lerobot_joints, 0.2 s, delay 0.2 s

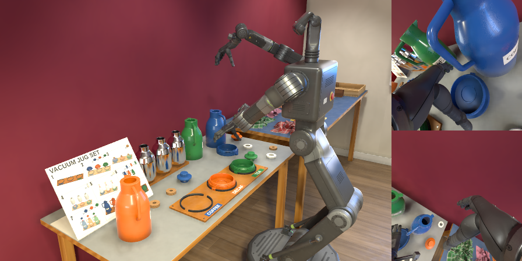R joints 103 35 -71 82 -110 91 -137, 575 -191 522, 0 0 -100, 100 0 0, 96, tips 15 -12 123, 21 106 124, 4 106 125, -13 107 122, -28 104 102. L joints 49 -11 -76 60 8 -94 103, 483 -78 74, 0 0 -100, -81 -59 0, 96, tips 15 30 112, 21 -123 113, 4 -124 114, -13 -125 110, -29 -119 90. Torso joints 369. Base. Camera -487 1586 811, 56 -76 -33, -81 -58 -2
{"right_j1.pos": 103.1, "right_j2.pos": 35.3, "right_j3.pos": -71.4, "right_j4.pos": 82.1, "right_j5.pos": -110.1, "right_j6.pos": 91.1, "right_j7.pos": -136.7, "right_grip.pos": 100, "right_thumb_x.pos": 15.0, "right_thumb_y.pos": -12.0, "right_thumb_z.pos": 123.1, "right_index_x.pos": 21.1, "right_index_y.pos": 105.6, "right_index_z.pos": 124.2, "right_middle_x.pos": 3.9, "right_middle_y.pos": 106.3, "right_middle_z.pos": 125.3, "right_ring_x.pos": -12.5, "right_ring_y.pos": 106.7, "right_ring_z.pos": 121.6, "right_little_x.pos": -28.2, "right_little_y.pos": 104.4, "right_little_z.pos": 102.2, "left_j1.pos": 48.9, "left_j2.pos": -10.6, "left_j3.pos": -75.8, "left_j4.pos": 59.6, "left_j5.pos": 8.1, "left_j6.pos": -94.3, "left_j7.pos": 102.5, "left_grip.pos": 100, "left_thumb_x.pos": 15.1, "left_thumb_y.pos": 30.1, "left_thumb_z.pos": 112.0, "left_index_x.pos": 20.7, "left_index_y.pos": -123.0, "left_index_z.pos": 113.1, "left_middle_x.pos": 4.0, "left_middle_y.pos": -124.0, "left_middle_z.pos": 114.2, "left_ring_x.pos": -12.9, "left_ring_y.pos": -124.5, "left_ring_z.pos": 109.8, "left_little_x.pos": -28.8, "left_little_y.pos": -119.0, "left_little_z.pos": 90.4, "t1.pos": 369.3, "forward.pos": 0.0, "left.pos": 0.0, "turn_left.pos": 0.0}

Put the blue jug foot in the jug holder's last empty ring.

{"right_j1.pos": 103.1, "right_j2.pos": 35.3, "right_j3.pos": -71.4, "right_j4.pos": 82.1, "right_j5.pos": -110.1, "right_j6.pos": 91.1, "right_j7.pos": -136.7, "right_grip.pos": 100, "right_thumb_x.pos": 14.9, "right_thumb_y.pos": -12.0, "right_thumb_z.pos": 123.1, "right_index_x.pos": 21.1, "right_index_y.pos": 105.6, "right_index_z.pos": 124.3, "right_middle_x.pos": 3.9, "right_middle_y.pos": 106.3, "right_middle_z.pos": 125.3, "right_ring_x.pos": -12.6, "right_ring_y.pos": 106.7, "right_ring_z.pos": 121.6, "right_little_x.pos": -28.2, "right_little_y.pos": 104.3, "right_little_z.pos": 102.2, "left_j1.pos": 50.2, "left_j2.pos": -12.3, "left_j3.pos": -84.0, "left_j4.pos": 51.1, "left_j5.pos": 13.7, "left_j6.pos": -86.6, "left_j7.pos": 107.7, "left_grip.pos": 100, "left_thumb_x.pos": 15.1, "left_thumb_y.pos": 30.3, "left_thumb_z.pos": 112.9, "left_index_x.pos": 21.1, "left_index_y.pos": -122.6, "left_index_z.pos": 113.2, "left_middle_x.pos": 4.0, "left_middle_y.pos": -124.2, "left_middle_z.pos": 114.2, "left_ring_x.pos": -12.9, "left_ring_y.pos": -124.5, "left_ring_z.pos": 109.7, "left_little_x.pos": -29.2, "left_little_y.pos": -120.1, "left_little_z.pos": 89.3, "t1.pos": 369.2, "forward.pos": 0.0, "left.pos": 0.0, "turn_left.pos": 0.0}
